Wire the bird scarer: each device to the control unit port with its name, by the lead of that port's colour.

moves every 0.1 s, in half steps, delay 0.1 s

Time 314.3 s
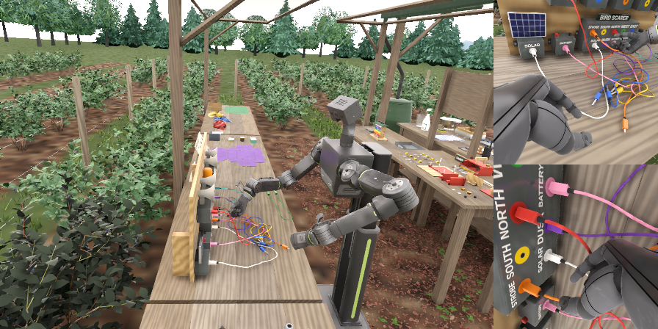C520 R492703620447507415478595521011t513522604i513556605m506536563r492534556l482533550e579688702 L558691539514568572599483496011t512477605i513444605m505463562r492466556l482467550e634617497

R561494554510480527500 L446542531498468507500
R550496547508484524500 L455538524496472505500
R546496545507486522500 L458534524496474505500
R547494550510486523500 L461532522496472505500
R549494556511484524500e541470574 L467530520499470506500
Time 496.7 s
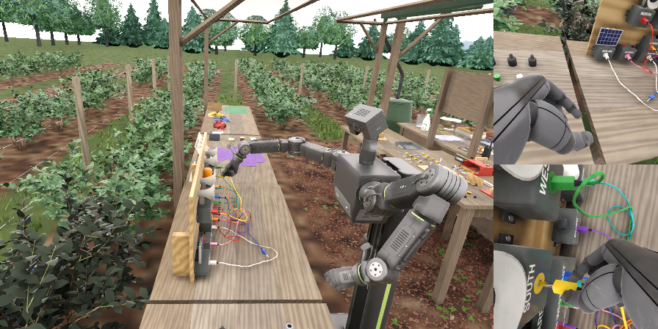C520 R474673668436552443505577564001t512531604i515550605m506538553r491536547l482535543e577628678 L580677470502566575598483513011t513477605i513443606m505463562r491467555l482467550e637582450

R483498498500502497500
R483496498501504494500i503474487
R484496495500506493500
R481496494500508493500
R481498494500508493500
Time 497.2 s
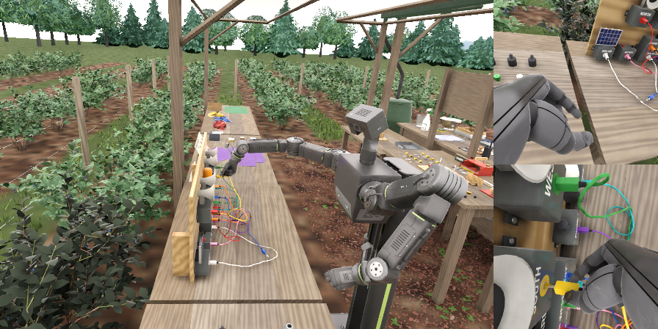C520 R472672667436554445510576564000t510531604i514550605m506538553r491536547l482535543e573628675 L580677470502566575598483513011t513477605i513443606m505463562r491467555l482467550e636582450

R484496495501508492500
R482496493501506492500
R480496493501506494500t510526488
R478498494501506494500
R478500497
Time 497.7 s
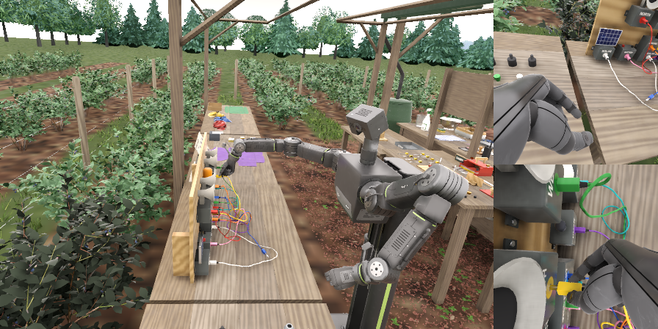C520 R470672667437558449517575564000t506533603i514551605m506538553r491536547l482535543e569627671 L580677470502566575598483513011t513477605i513443606m505463562r491467555l482467550e636582450

R478502497t509525488
R475502496
R475502496
R475502496
R478502494
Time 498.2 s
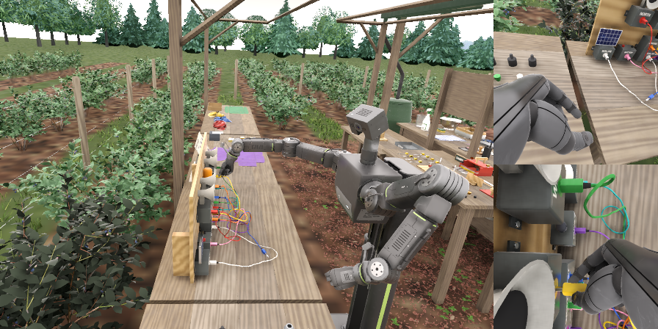C520 R468672667437559449519575564000t501535602i514551605m506538553r491536547l482535543e566627668 L580677470502566575598483513011t513477605i513443606m505463562r491467555l482467550e636582450

R484502495
hold
hold
R500500500
R508500504
R508500504
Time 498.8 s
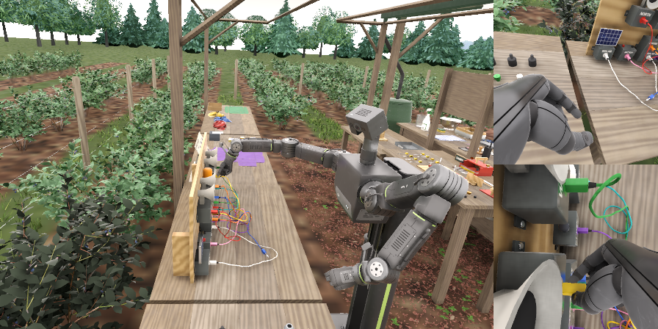C520 R467672667437559449519575564000t502534602i514550605m506538553r491536547l482535543e566627668 L580677470502566575598483513011t513477605i513443606m505463562r491467555l482467550e636582450

Rt510518493i503480491
R505498504t503507498i501493498
Rt499500499i500501500
Rt500500499i501502500
Rt500500499i500503500
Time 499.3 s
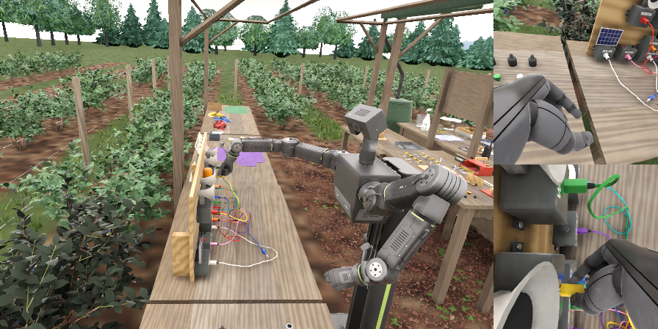C520 R468672668437559449518575564001t501531602i514551605m506538553r491536547l482535543e567627669 L579677470502566575598483513011t513477605i513443606m505463562r491467555l482467550e637582450

Rt501499500i500503500
Rt502494501i500506500m500500501r500499501l500500501
Rt507492502i499504500m500499505l500500502
Rt509492502i499502500m500498506r500500504l500499503
Rt508496501m500499506r500499503l501498504
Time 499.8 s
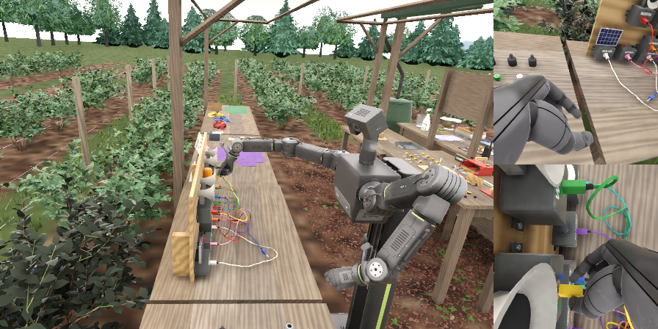C520 R468672668437558449518575564010t507524604i513557605m506537557r491535548l481535545e568627670 L580677470502566575598483513011t513477605i513443606m505463562r491467555l482467550e637582450

Rm499500505r500499506l500499503
hold
Rt501500500r500500504l500500501
Rm500500501r500500502l501500501
Rm500500501
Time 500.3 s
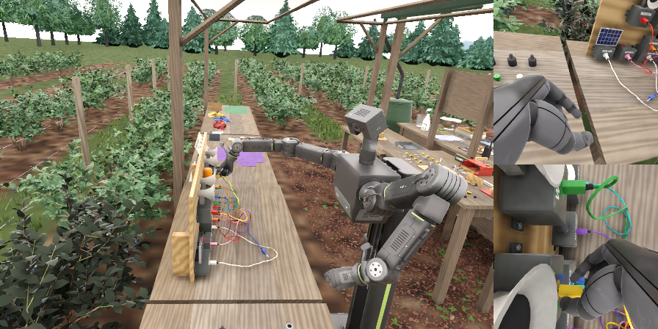C520 R468672668437558449518575564012t512522604i513557605m505537561r492534555l482533548e568627669 L580677470502566575598483513011t513477605i513443606m505463562r491467555l482467550e637582450

Rr500500501l500500501
Rt501500500l500500501
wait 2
R509502498499496506500e510496510 Le500500500
R516504498499492508500
R524506499500490513500
R526506498498488514500
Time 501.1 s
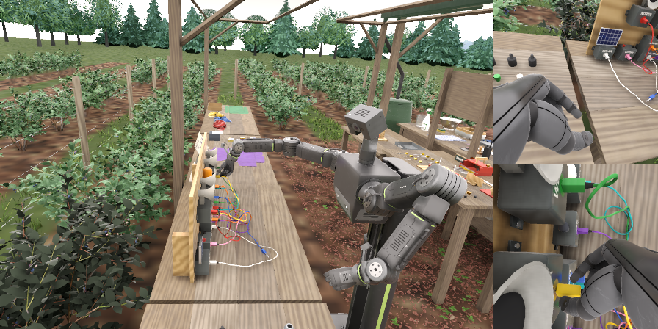C520 R470673668436555447512576564012t513522604i513557605m505537562r492534556l482533549e570627672 L580677470502566575598483513011t513477605i513443606m505463562r491467555l482467550e637582450

R528506497499488516500
R528506497499486516500
R528506497499486516500
R526508498500488513500
R519504498499492508500
